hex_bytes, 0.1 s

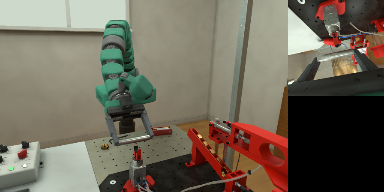R -29 242 496, 32 57 -76, 92 0 40, 90. Camera 399, 0 25 97, 100 0 0

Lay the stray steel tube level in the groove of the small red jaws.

800800800800800800471
